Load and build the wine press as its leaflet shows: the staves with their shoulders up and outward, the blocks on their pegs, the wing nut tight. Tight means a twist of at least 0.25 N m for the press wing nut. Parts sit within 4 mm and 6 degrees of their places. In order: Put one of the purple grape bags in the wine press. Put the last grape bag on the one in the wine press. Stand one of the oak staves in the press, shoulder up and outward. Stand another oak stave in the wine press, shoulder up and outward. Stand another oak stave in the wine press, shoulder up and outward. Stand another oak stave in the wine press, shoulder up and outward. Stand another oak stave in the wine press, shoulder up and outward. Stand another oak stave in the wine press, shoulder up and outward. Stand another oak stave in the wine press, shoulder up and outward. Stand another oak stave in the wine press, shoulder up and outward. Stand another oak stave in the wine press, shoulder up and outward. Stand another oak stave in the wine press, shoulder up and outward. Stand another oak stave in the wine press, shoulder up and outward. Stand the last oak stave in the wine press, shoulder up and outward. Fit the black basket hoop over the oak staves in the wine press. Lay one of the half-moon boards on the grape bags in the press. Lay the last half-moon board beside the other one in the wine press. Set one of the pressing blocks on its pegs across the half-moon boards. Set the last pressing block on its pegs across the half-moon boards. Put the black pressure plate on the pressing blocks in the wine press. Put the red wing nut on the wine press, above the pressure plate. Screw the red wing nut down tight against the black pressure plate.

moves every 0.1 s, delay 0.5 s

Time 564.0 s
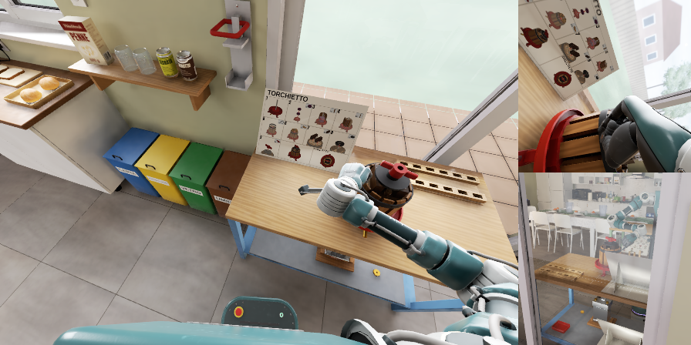C554 R576638337559580509528469591000t521544580i517548624m506543575r490540566l478539560e602600254

Ri499503501
hold
hold
R495498499500500500500
R489493499500500502500i500502501
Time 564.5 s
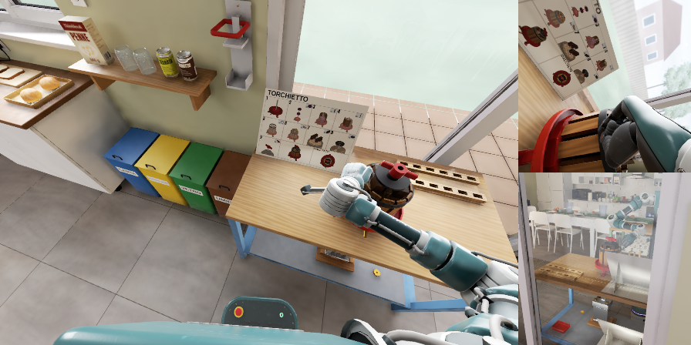C554 R577638337559580509528469591000t521544580i517548624m506543575r490540566l478539560e603599254

R485479499500503508500i500499500
R486464499499506515500e501494511
R489452498498507521500e505487511
R493446496498507524500e508484508
R496443492498504524500
R499444490498502523500
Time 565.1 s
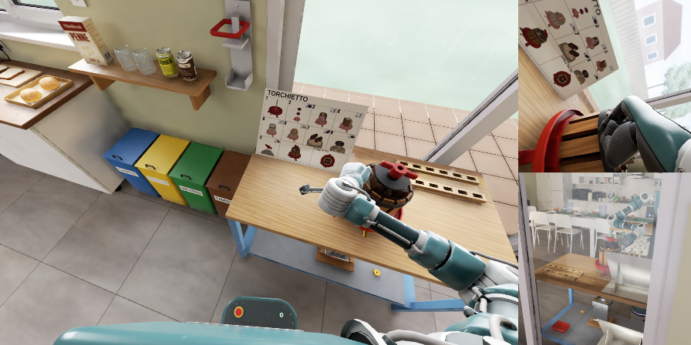C554 R575637337558581509529469591000t521544580i517550625m506543575r490540566l478539560e603600254

R501448490498500520500e513479498
R502455491498499517500e516471497
R501467493499500513500e517471494
R500479495499500508500e514477493
R499490497499500504500e507486496
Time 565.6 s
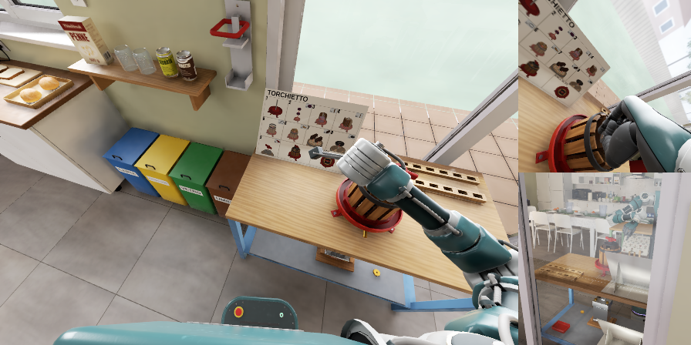C554 R570613335527596502546485587000t521544580i517548625m506543575r490540566l478539560e605594258

hold
hold
hold
Rt500500502i500503501
Rt499498518i499517504m499501511r500499505l500500501
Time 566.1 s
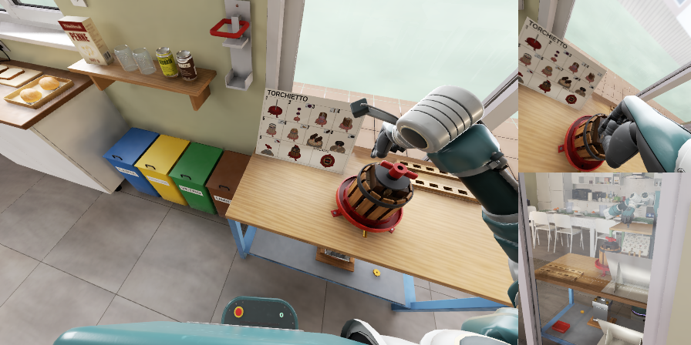C554 R570593331500600501548500588000t521544580i517548625m506543575r490540566l478539560e611582257

Rt497481538i500535504m499509531r499501524l501497514
Rt495458540i502544501m498537547r498527550l499510538
Rt495448523i503536497m499559536r498555549l494543546
Rt497464506m499552517r498563527l493565526
Rt499483498i503515496m500527502r499541504l496553503
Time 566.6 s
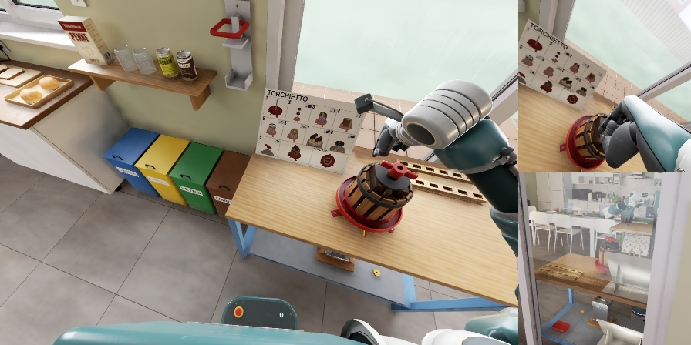C554 R570593331499600500548501588000t521544582i517550625m506543575r490540567l478539560e612580257

Rt500493498i502510497m500509499r500518497l500522495
Rl501507496
Rl500504498
hold
Rl500501499
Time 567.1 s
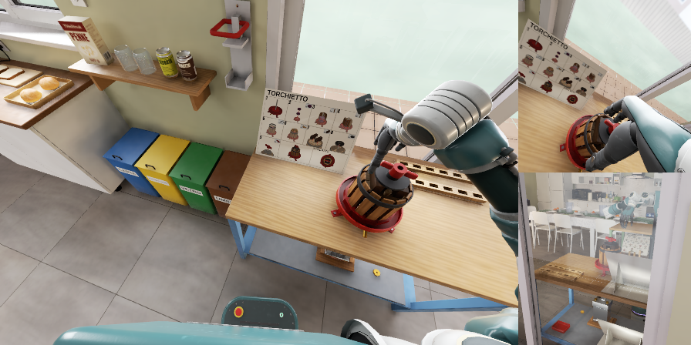C554 R570593331499600500548501588092t515493624i519597627m504602626r487597624l472589608e612580257

Rl499500500
Rl500501500
Rl500499501
Rl500499500
hold
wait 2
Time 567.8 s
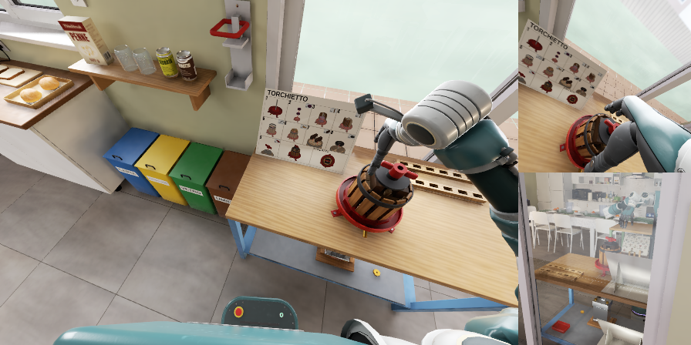C554 R570593331499600500548501588096t515488623i521603625m504606625r488607621l472604602e612580257

hold
hold
hold
hold
hold
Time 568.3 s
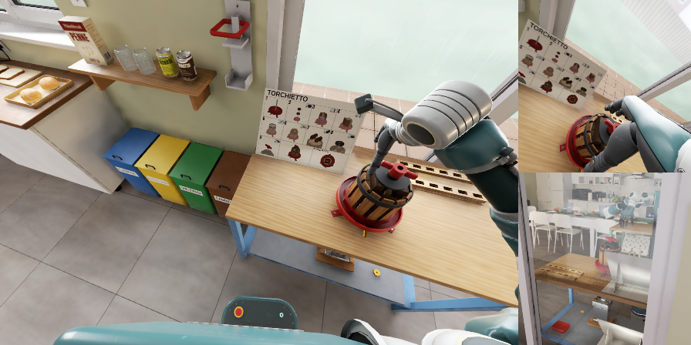C554 R570593331499600500548501588096t515488623i521603625m504606625r488607621l472601604e612580257

hold
hold
hold
hold
hold
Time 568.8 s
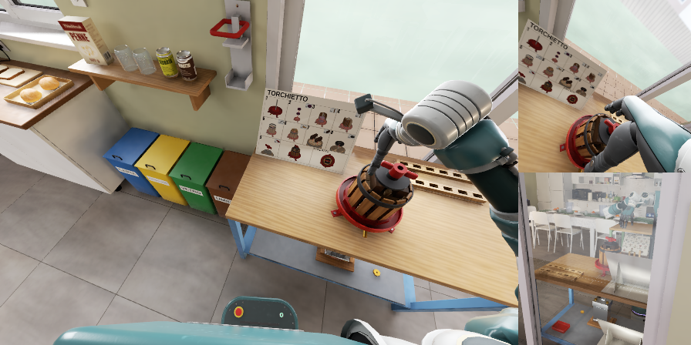C554 R570593331499600500548501588096t515488623i521603625m504606625r488607621l472601604e612580257

hold
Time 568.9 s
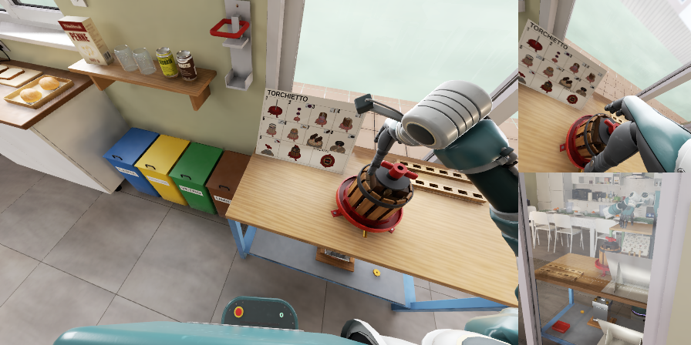C554 R570593331499600500548501588096t515488623i521603625m504606625r488607621l472601604e612580257

hold
hold
hold
hold
hold
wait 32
done
